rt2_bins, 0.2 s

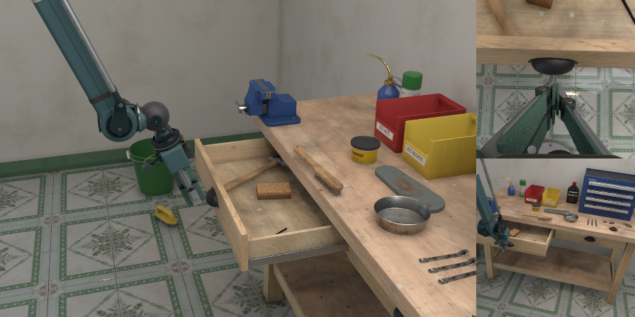R 606 557 51, 24 24 -94, 71 -70 0, 0. Camera 1467 -664 931, -45 77 -45, 87 50 -1

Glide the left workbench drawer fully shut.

0 150 150 127 132 125 127 255
